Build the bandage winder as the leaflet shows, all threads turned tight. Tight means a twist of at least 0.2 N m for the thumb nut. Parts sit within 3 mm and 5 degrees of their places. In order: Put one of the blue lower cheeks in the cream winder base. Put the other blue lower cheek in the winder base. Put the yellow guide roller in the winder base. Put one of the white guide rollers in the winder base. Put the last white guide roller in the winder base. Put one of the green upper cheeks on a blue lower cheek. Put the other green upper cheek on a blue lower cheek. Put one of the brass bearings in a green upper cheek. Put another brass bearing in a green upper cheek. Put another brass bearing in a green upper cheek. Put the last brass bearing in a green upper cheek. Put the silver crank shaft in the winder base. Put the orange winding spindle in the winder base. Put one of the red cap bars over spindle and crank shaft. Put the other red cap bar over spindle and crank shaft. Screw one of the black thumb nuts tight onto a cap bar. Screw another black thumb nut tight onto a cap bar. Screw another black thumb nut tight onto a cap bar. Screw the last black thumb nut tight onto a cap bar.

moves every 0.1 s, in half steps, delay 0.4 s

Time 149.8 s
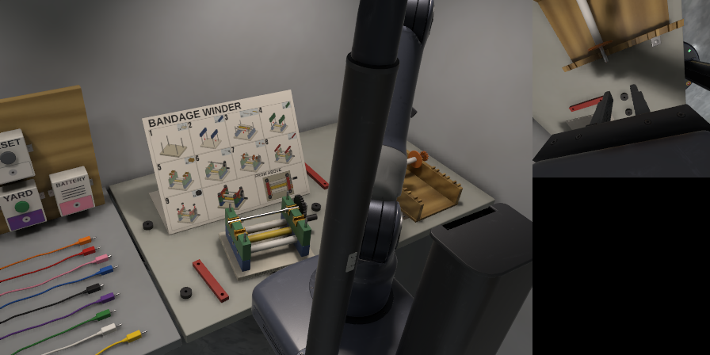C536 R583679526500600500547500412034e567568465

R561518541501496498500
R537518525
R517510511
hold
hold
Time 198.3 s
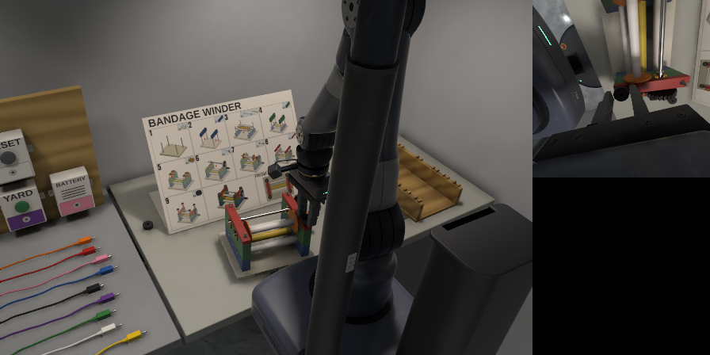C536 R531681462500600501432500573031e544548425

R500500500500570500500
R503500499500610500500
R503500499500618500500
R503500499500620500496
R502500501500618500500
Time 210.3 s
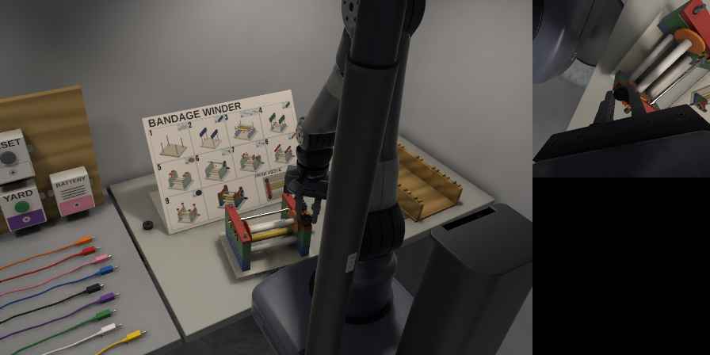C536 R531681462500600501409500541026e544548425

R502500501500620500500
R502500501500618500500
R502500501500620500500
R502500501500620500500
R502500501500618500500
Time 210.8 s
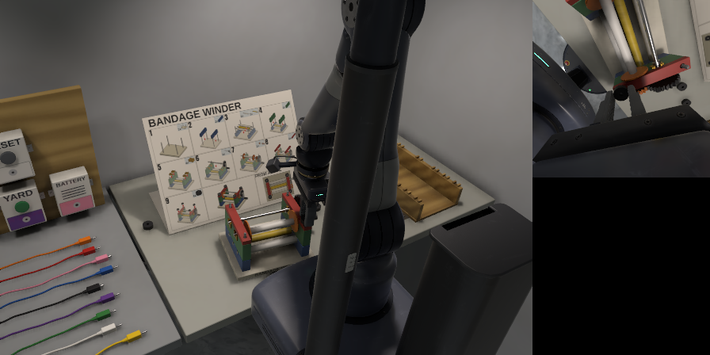C536 R531681462500600501497499600026e544548425

R502500501500620500500
R502500501500620500500
R502500501500620500500
R502500501500620500500
R502500501500618500500
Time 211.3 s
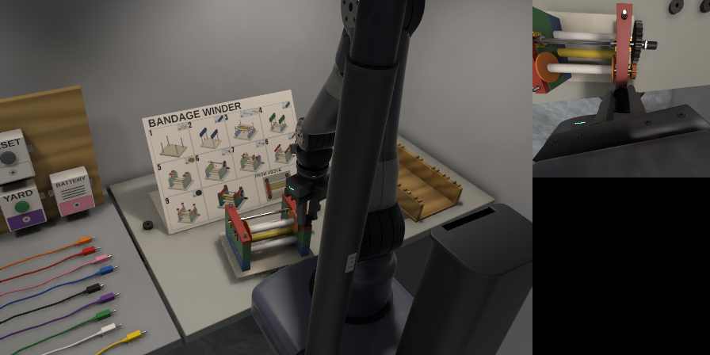C536 R531681462500600501588499547026e544548425

R502500501500620500500
R502500501500620500500
R502500501500620500500
R502500501500620500500
R502500501500620500500
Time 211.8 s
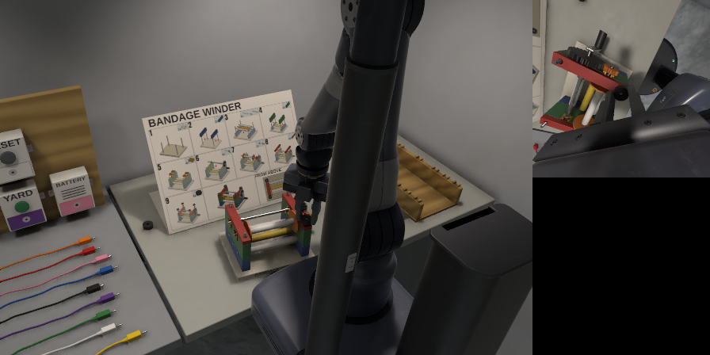C536 R531681462500600500587500451026e544548425

R503500499500620500500
R503500499500620500500
R503500499500618500500
R503500499500610500500
R503500499500570500500
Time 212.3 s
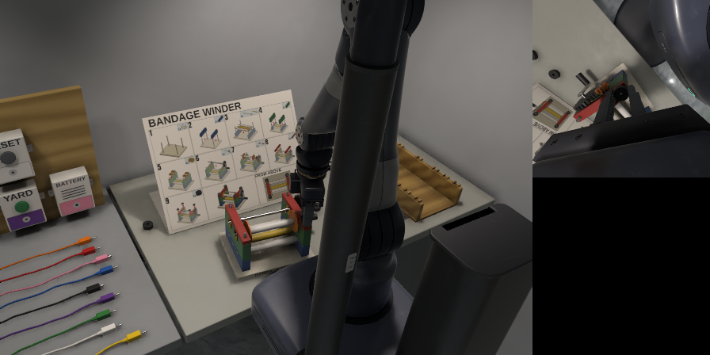C536 R531681462500600500482500402026e544548425

R503500499500524500500
hold
hold
R503498499500452500510
R503498499500406500505
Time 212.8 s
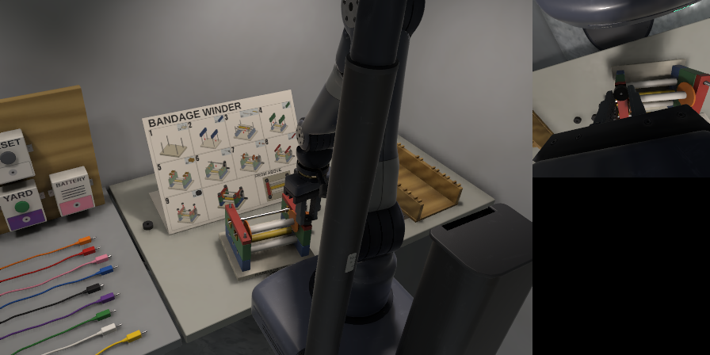C536 R531681462500600501414500450026e544548425

R503498499501388498500
R500498500501386498500
R500498500500388500500
R502500501500388500500
R502500501500388500500
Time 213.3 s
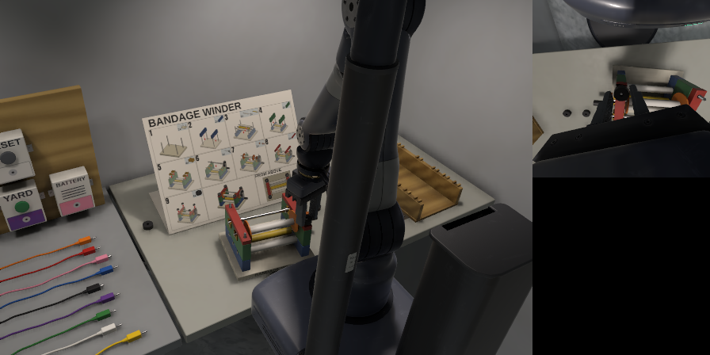C536 R531681462499600501435500424033e544548425

R500500500500388500500
R500500500500388500500
R500500500500388500500
R500500500500388500500
R500500500500386500500
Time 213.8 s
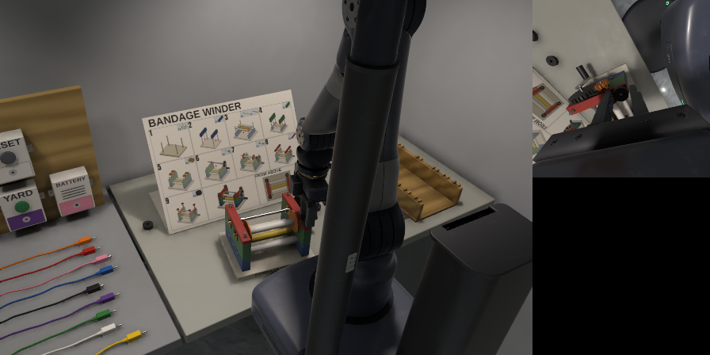C536 R531681462500600501534501406031e544548424

R502498501500388500500
R502498501500386500500
R500500500500386500500
R500500500500388500500
R502500501501386498500
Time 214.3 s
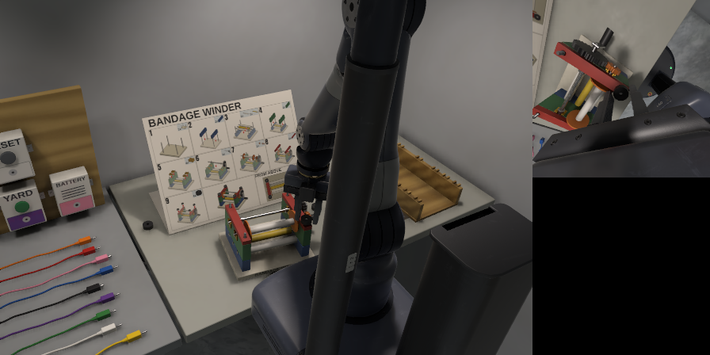C536 R531681462500600501599500484031e544548424

R502500501501386498500
R500500500500388500500
R500500500500388500500
R500500500500388500500
R501500498500404500486
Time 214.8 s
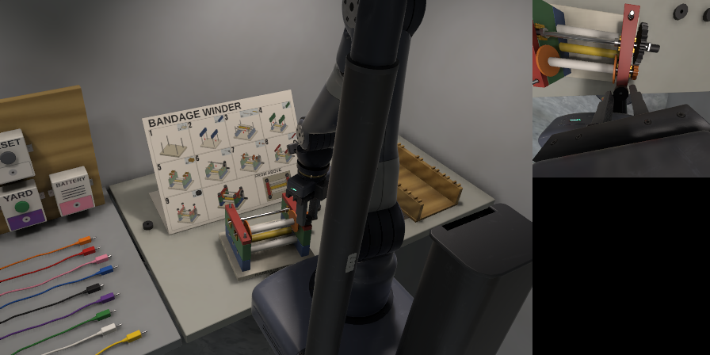C536 R531681462500600501553499585031e544548424

R502498501500484500500
R502498501500566500500
R502500501500606500500
R502500501500616500500
R502500501500616500500
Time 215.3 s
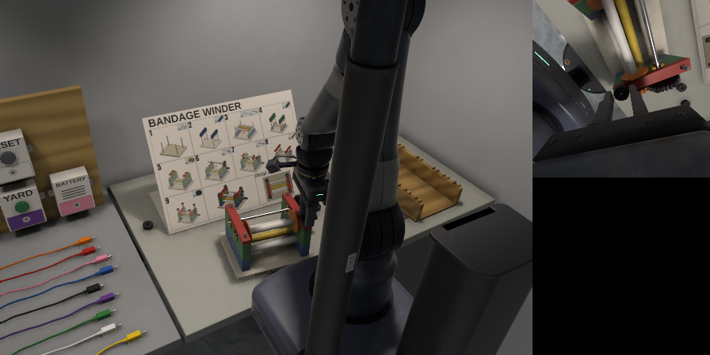C536 R531681462500600501465499594025e544548425

R502500501500614500490
R502500501500614500500
R502500501500616500500
R502500501500616500500
R502500501500616500500
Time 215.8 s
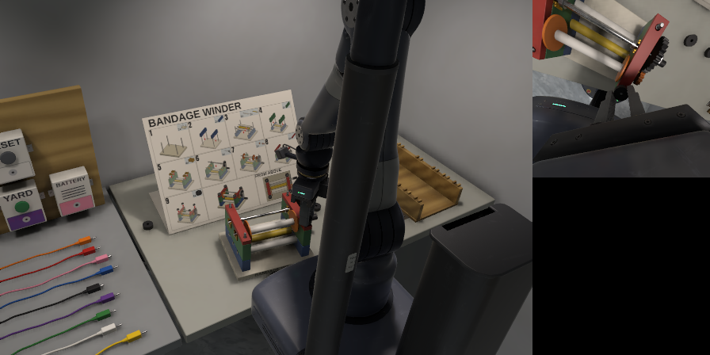C536 R531681462500600501558499581024e544548425

R502500501500614500500
R502500501500614500500
R502500501500614500500
R502500501500616500500
R502500501500616500500
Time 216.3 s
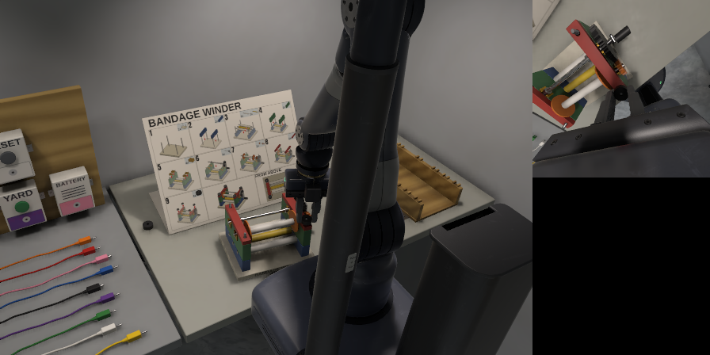C536 R531681462500600501600500497024e544548425

R502500501500614500500
R502500501500614500500
R502500501500608500500
R502500501500568500500
R502500501500524500500
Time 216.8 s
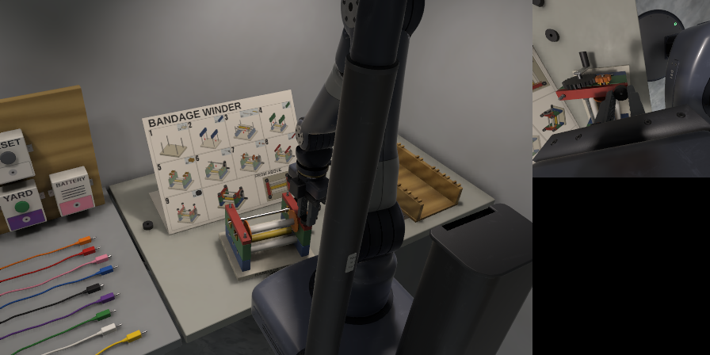C536 R531681462500600500536500407024e544548425

R502500501500506500500
hold
R502500501500508500500
R502500501500536500500
R502500501500562500500
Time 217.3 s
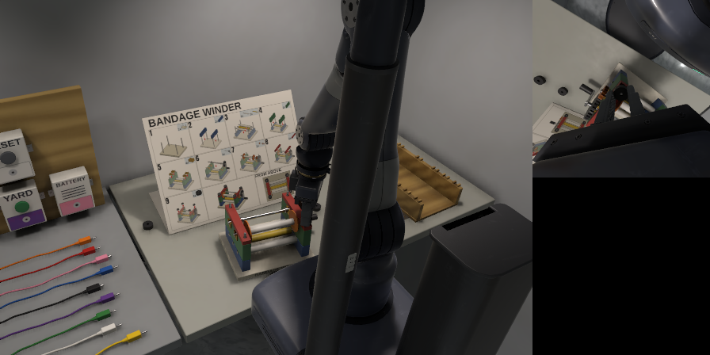C536 R531681462500600500475500403024e544548425

R502500501500548500500
hold
hold
hold
R502500501500504500510
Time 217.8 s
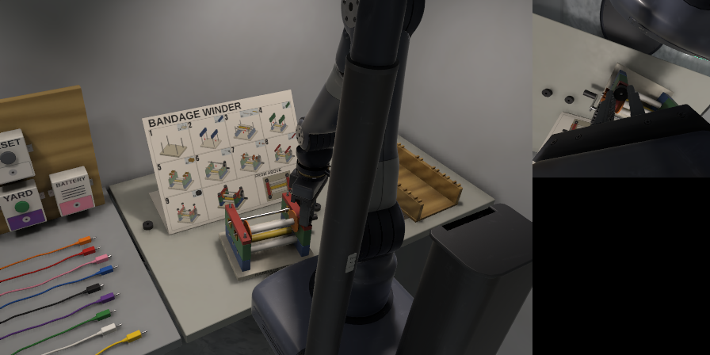C536 R531681462500600500449500414024e544548425

R502500501500502500508
hold
hold
hold
hold
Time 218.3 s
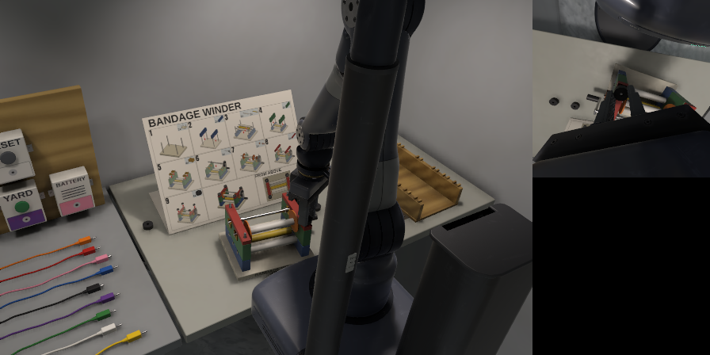C536 R531681462500600500446500416032e544548425

R500480500
R501462507500496500500
R510462537500474500500
R521472574500452500514
R527492596500440500500
R528510603500432500500
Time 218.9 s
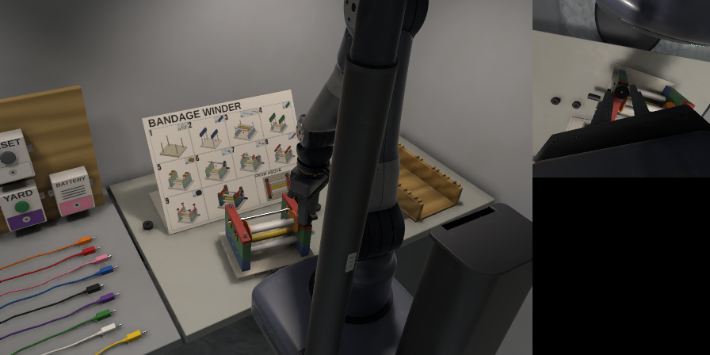C536 R531677462500600500447500415032e546547420

R527524605500430500500
R527530600503432499500
R527546596503436499500
R523562584502444501500
R517578563502456501500
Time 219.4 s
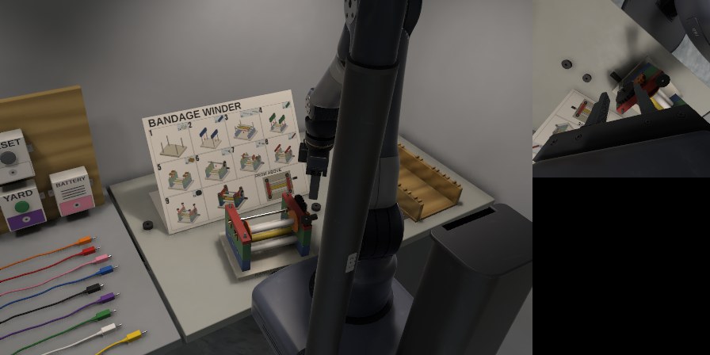C536 R538676487500600500499500400046e546551437

R511584541501470498500
R507570520501484498500
R501548507502494501500
R500524500
hold
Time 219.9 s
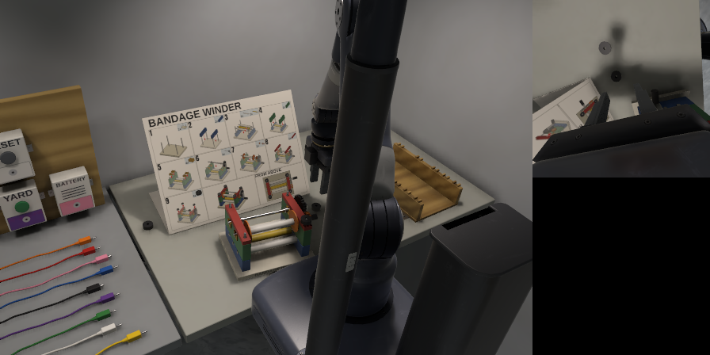C536 R543691506500600500542500409046e546561458

hold
hold
hold
R500516500
R502534501
R502542501
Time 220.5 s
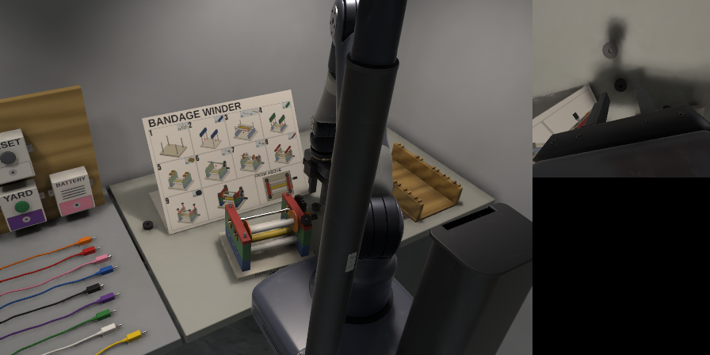C536 R543701508500600500547500412046e546568468

R502536501
R501520498
R501506498
hold
R501498498500500500460
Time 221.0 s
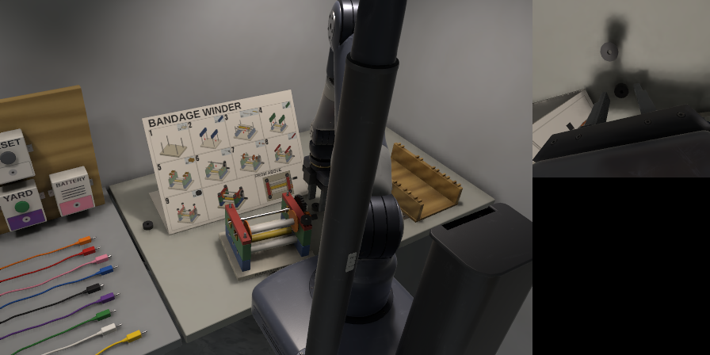C536 R543708508500600500547500412046e546573474

R501498498500500500460
R501498498500500500460
R501500498500500500464
hold
hold
hold
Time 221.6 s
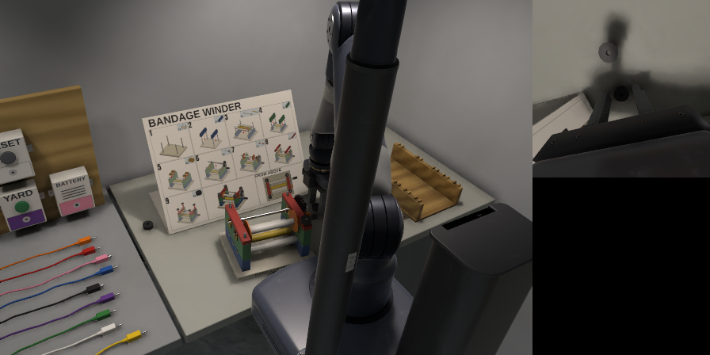C536 R543709508500600500547500412032e546574474

hold
R501480498500496500500
R499460497500490500500
R493442495500470500500
R491434492500448500500
R488438488500434500500
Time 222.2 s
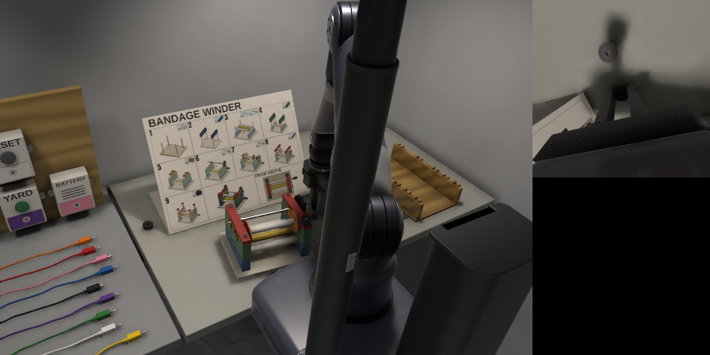C536 R543708508500600500548500412024e546573473

R487450486500426500500
R487460486500424500500
R488466488500424500500
R488472486500422500500
R487476486500422500500
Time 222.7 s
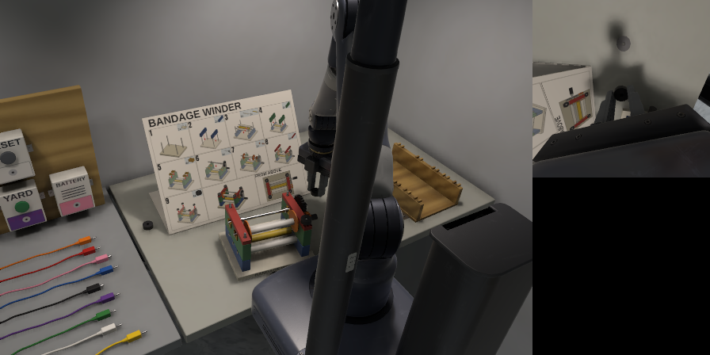C536 R541692506500600501583500445024e545563461

R487478486500422500500
R488480486500424500500
R488480488500422500500
R487482486498422499500
R487484486498424499500
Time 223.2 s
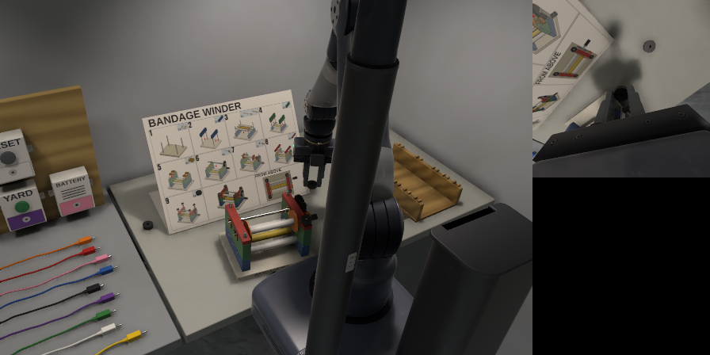C536 R537685502500600501599500514024e544558453

R488484486500422500500
R488484486500422500500
R487486486500422500500
R486488487499424502500
R488486488499422502500
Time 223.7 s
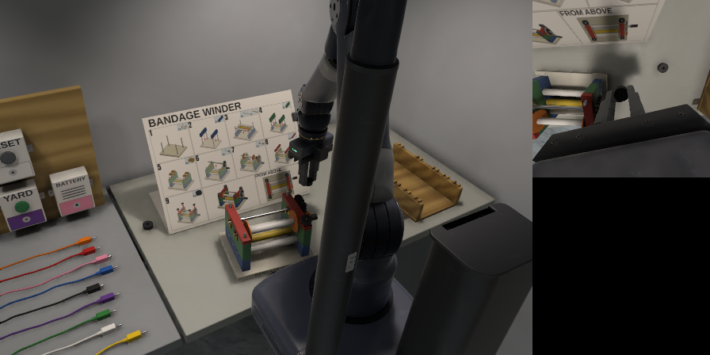C536 R534681499500600500570500572024e543556449

R488488486500422500500
R487488486500422500500
R487488486500422500500
R488488486500424500500
R488490488500422500500
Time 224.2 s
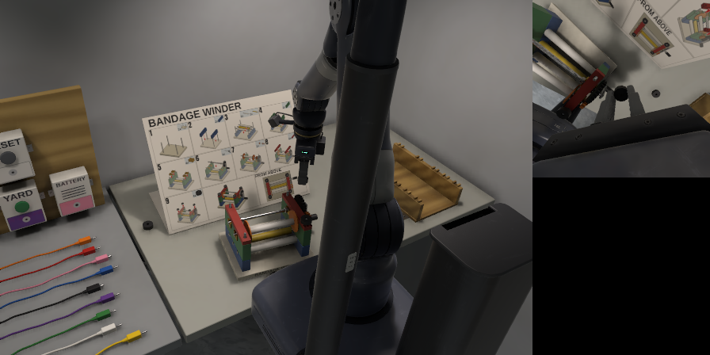C536 R530677496500600500504500600024e542554444

R486490487501422503500
R487492486499424502500
R488494486500422500500
R488496488500422500500
R488496486500424500500
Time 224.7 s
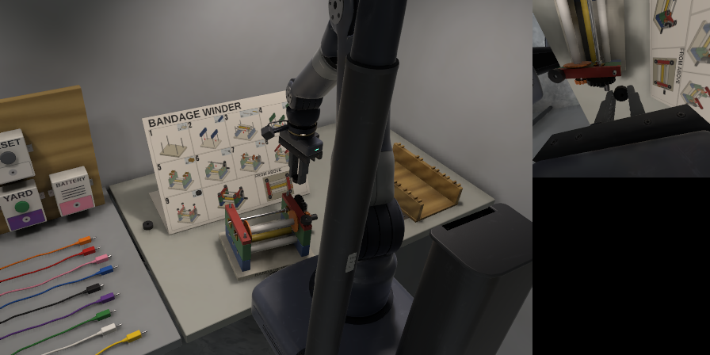C536 R526674492500600500431500572024e541552439

R488500486500428500500
R489506489500436500500
R492512492499452502500
R496516494499470502500
R499512497500484500500
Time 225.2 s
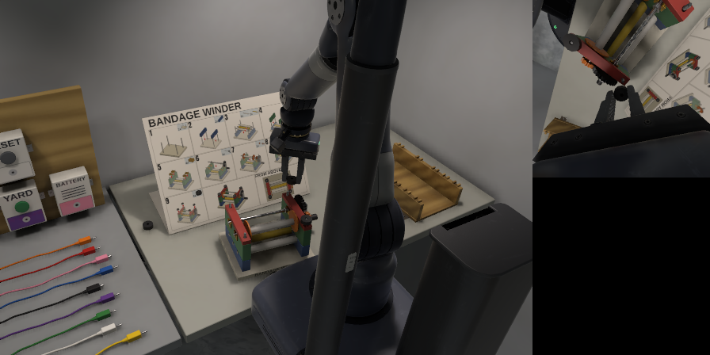C536 R522673488500600500400500509024e540551436

hold
hold
hold
R503506499502508501500
R503512499502518501500
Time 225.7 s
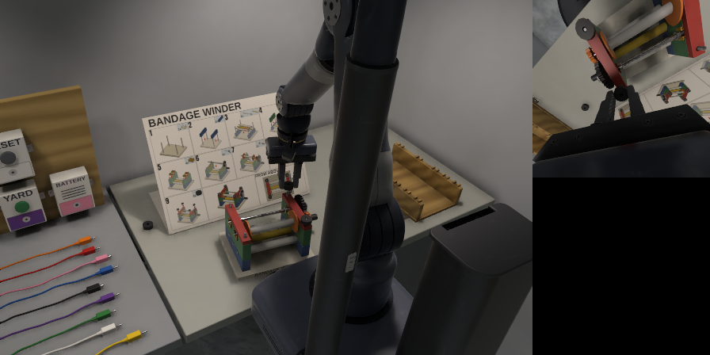C536 R521676487500600500402500482024e539552438

R502512501500528500500
R500508500500536500500
R500506500500534500500
R502506501500524500500
R502502501500512500500
hold
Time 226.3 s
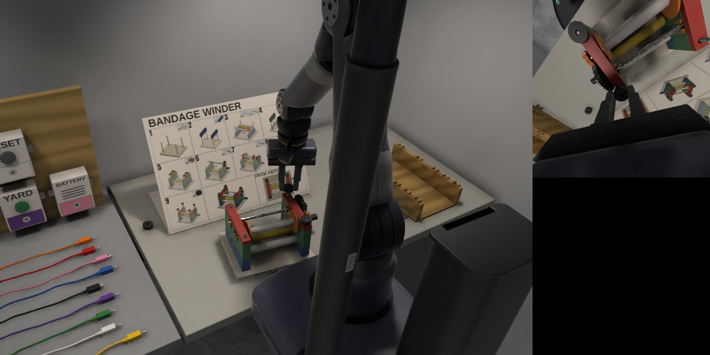C536 R521678487500600501400500495024e539552439

R501500498500502500500
hold
hold
R502502501500500500506
R502506501
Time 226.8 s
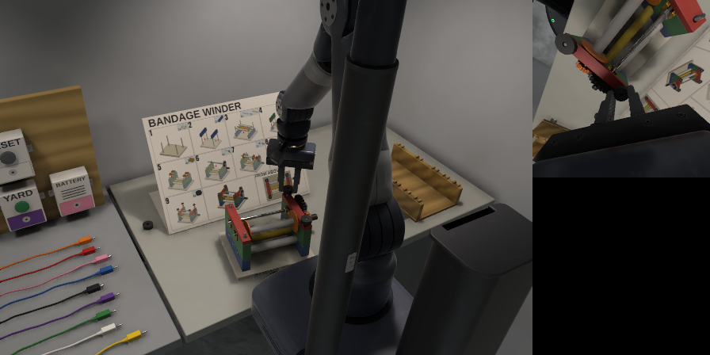C536 R521679487500600501401500514024e538553440

R500506500
R503504499501508498500
R503502499500546500500
R503502499500590500500
R503502499500612500500
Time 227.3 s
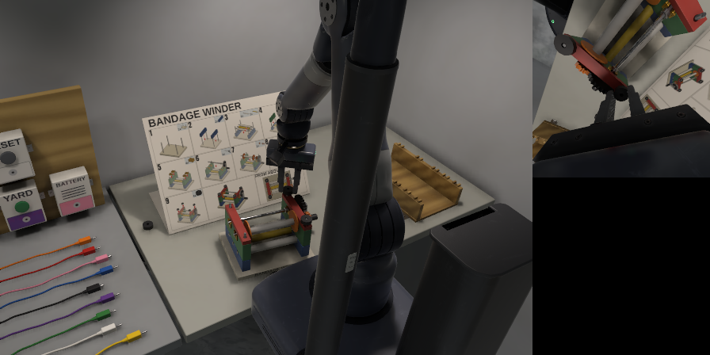C536 R521680487500600500401500515024e538553441

R503502499500616500500
R503502499500616500500
R503504499500616500500
R503504499500616500500
R503504499500616500500
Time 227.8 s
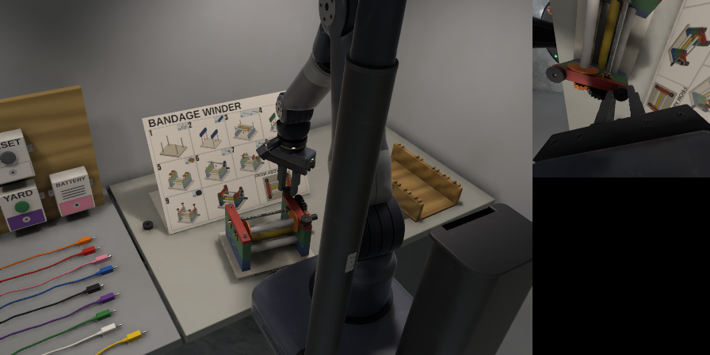C536 R521680487500600501431499572024e538553441

R503504499500618500500
R503504497500616500500
R503504497500616500500
R503504497500616500500
R503504497500616500500
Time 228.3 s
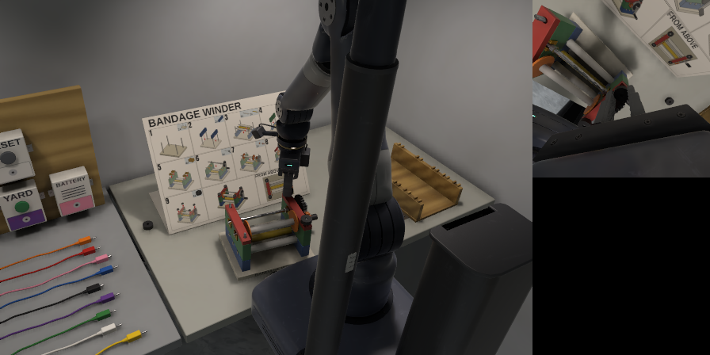C536 R521680487500600501521499598024e538553441

R503504497499616502500
R502504496499616502500
R502504496498616499500
R502504496498618499500
R502504496499616502500
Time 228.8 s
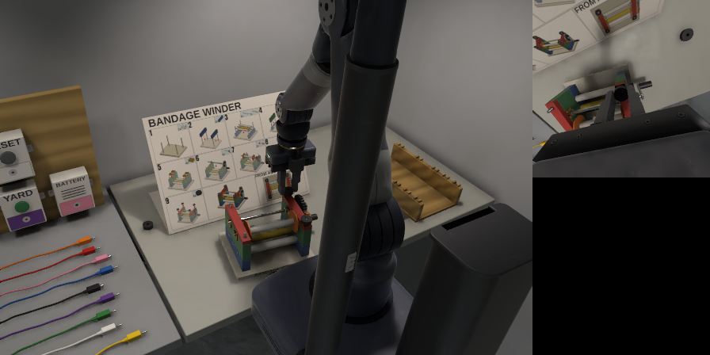C536 R521680488500600501599500517024e538553441

R502504496500616500500
R502504496500618500500
R501504498499616502500
R501504498499618502500
R501504498500616500500
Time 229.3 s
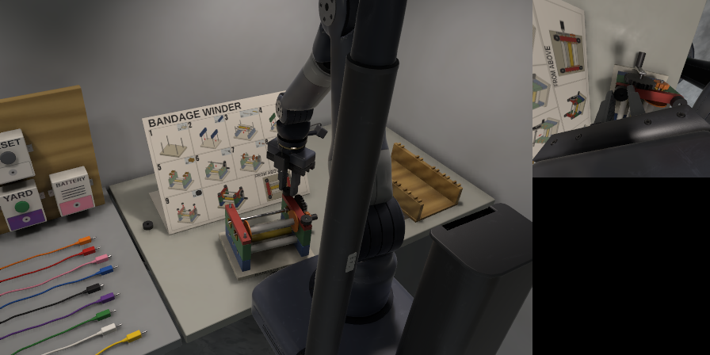C536 R521680487500600501562501421024e538553441

R501504498500618500500
R501504498500618500500
R501504498500608500500
R501504498500568500500
R501504498500526500500
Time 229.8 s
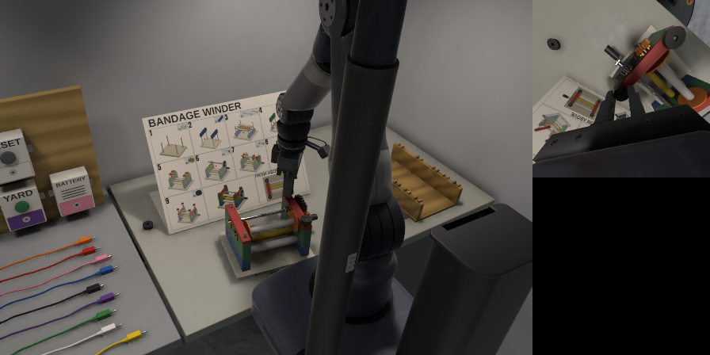C536 R521680487500600501460501409024e538553441

hold
hold
R500502500500450500510
R500500500500402500507
R500500500500382500500
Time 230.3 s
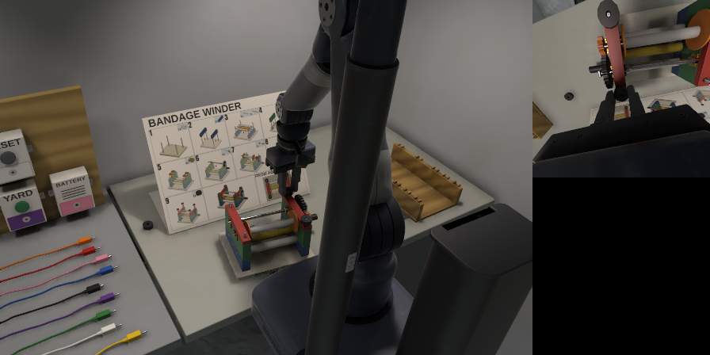C536 R521680487500600501413501450024e538553441

R503498499500380500500
R503498499500380500500
R501498498500380500500
R500500500500380500500
R500500500500380500500
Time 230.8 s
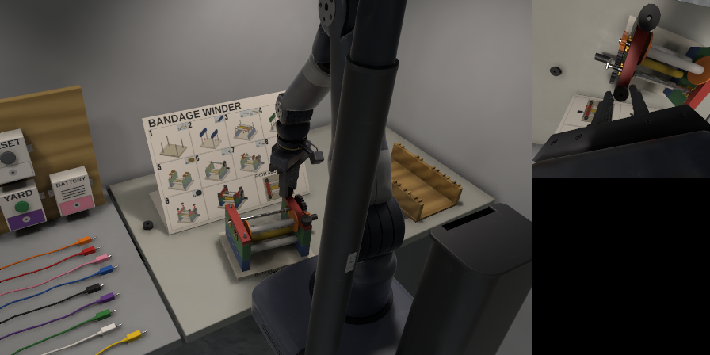C536 R521680487500600501465501406031e538553441

R502500501500382500500
R501500498500380500500
R501500498500382500500
R501498498500382500500
R502498501500380500500
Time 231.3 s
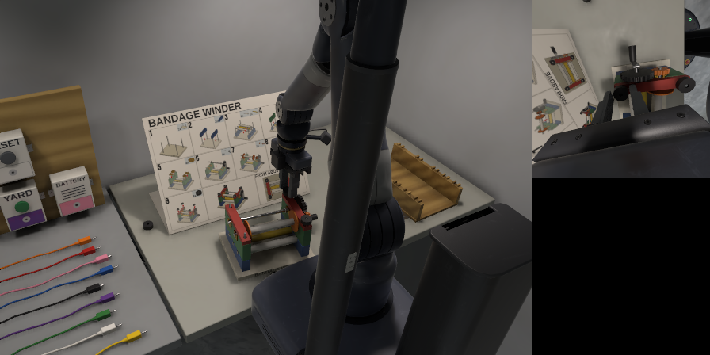C536 R521680487500600501560501420031e538553441

R502500501500380500500
R500500500500382500500
R501500498500380500500
R503500499501380498500
R503500499501380498500
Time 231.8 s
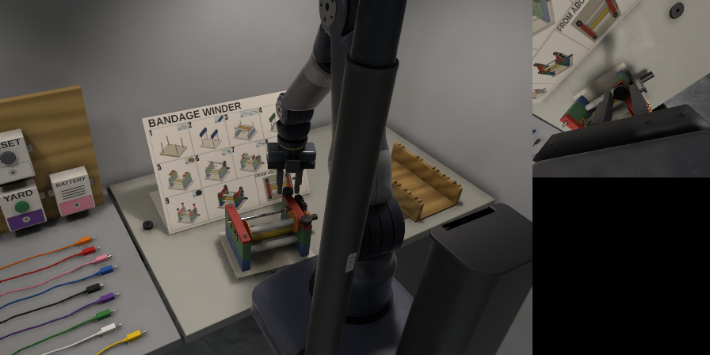C536 R521680487500600501595500530031e538553441

R500500500500382500500
R500498500500382500500
R500498500500380500500
R501500498500380500500
R503500499500380500500
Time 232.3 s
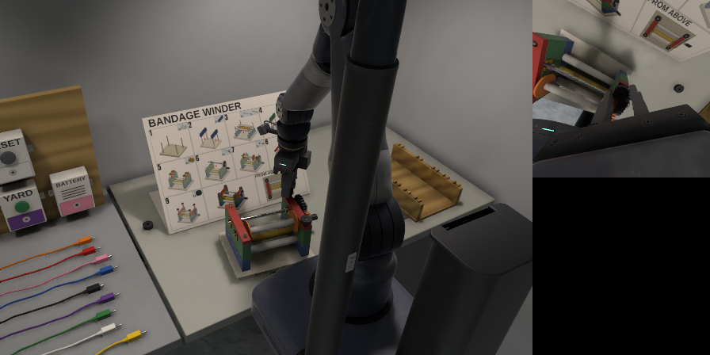C536 R521680487500600501515499599031e538553441

R502500501500382500500
R500498500500382500500
R500500500500398500490
R500500500500480500500
R502500501500568500500
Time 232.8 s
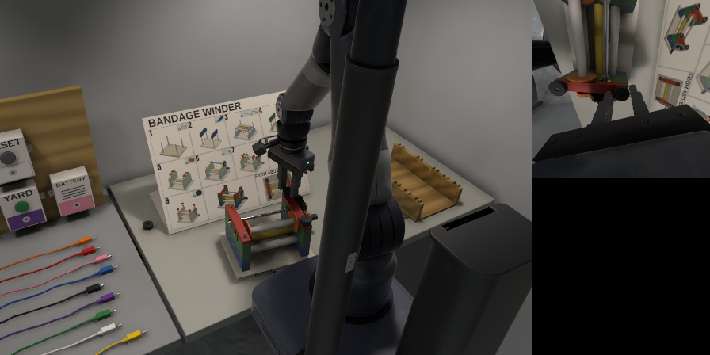C536 R521680487500600500417500556031e538553441

R503500499500610500500
R503500499500620500500
R503500499500620500496
R503500499500620500500
R503500499500620500500
